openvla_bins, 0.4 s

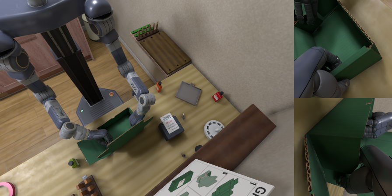R -229 274 856, 44 83 34, 78 -54 31, 0, tips 14 40 125, 21 52 125, 9 52 124, -12 52 120, -28 50 110. L -64 147 946, 16 37 91, 78 -62 12, 4, tips 15 -41 122, 21 -60 125, 4 -60 125, -12 -60 121, -27 -59 110. Base. Camera 953, 7 -42 -90

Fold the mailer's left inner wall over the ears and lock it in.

128 128 128 128 128 128 0 128 128 128 128 128 128 128 129 128 128 128 128 128 128 128 127 129 130 85 145 121 0 126 139 133 128 122 130 128 125 129 128 127 129 128 128 128 128 128 128
